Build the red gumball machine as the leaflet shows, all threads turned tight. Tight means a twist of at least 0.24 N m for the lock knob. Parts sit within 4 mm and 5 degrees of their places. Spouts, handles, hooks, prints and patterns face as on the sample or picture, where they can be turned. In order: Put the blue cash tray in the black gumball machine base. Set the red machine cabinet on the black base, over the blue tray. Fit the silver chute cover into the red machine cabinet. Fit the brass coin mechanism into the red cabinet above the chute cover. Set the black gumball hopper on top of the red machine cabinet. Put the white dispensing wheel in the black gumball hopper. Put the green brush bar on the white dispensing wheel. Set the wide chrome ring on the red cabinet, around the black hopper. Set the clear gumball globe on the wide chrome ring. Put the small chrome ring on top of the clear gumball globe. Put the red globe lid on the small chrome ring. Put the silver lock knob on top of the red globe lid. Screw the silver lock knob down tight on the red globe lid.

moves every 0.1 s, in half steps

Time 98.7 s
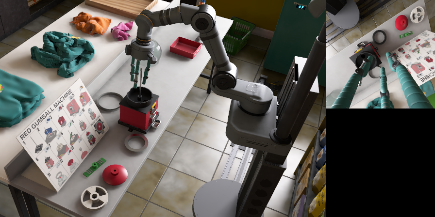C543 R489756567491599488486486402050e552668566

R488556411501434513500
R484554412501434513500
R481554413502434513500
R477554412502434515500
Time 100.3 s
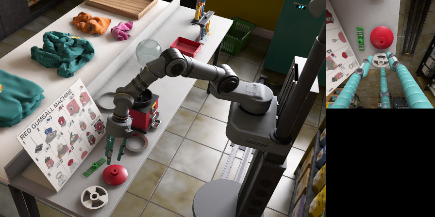C543 R467804493483595475593524527050e524699530

R457552417506436523500
R458552421506438523500
R460546428507446521500
R465538442505456518500
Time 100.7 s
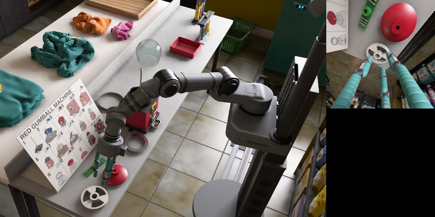C543 R459815476481594472568533566050e519717519

R474526459502468513500
R483516479502480509500
R490506493500492506500
hold
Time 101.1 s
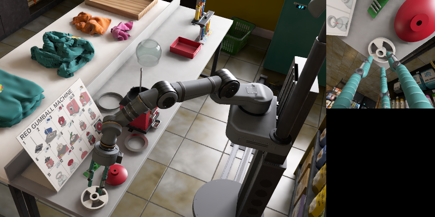C543 R455819470480593470553536577050e518725515

R500500500
R500500500
hold
hold
hold
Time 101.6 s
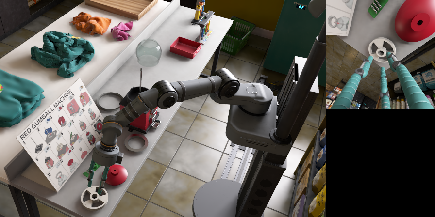C543 R455819470479593470553536577050e518725515

R498508499
R495516496
R493532496
R490544493
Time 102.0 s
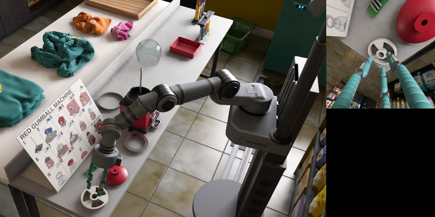C543 R454824469480593470553536577050e518729514

R490552493
R490550491
R493538494500502500500
R497524495
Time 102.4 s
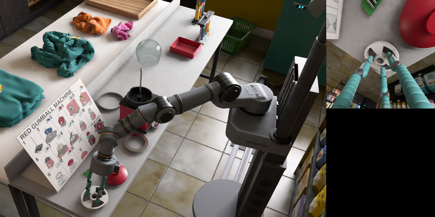C543 R453833468480593470554536576050e518742511

hold
hold
R498502501
R498502501500500500487
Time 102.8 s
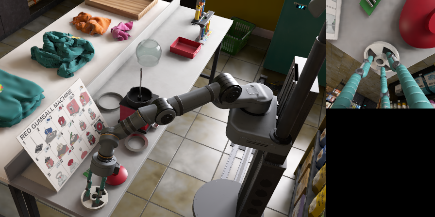C543 R453834467480593470554536576049e518744511

hold
hold
hold
R501500498
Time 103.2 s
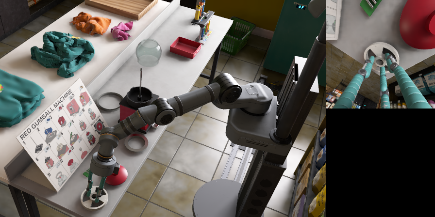C543 R452834468480593471554536576040e518744511

hold
R501500498500500500496
hold
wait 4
R500488500
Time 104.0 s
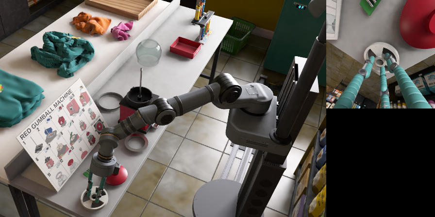C543 R452834467480593471554536576039e518744511

R499472502500502500500
R510448509500518494500
R523428515499536483500
R532410526498550477500
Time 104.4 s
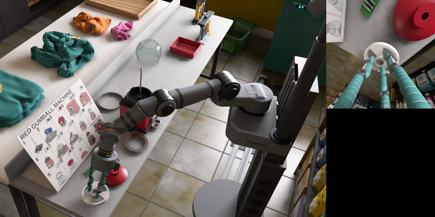C543 R454824469480594472565534568039e518730512

R538402536499558473500
R539400545499564473500
R539402553501566473500
R541406562503566474500
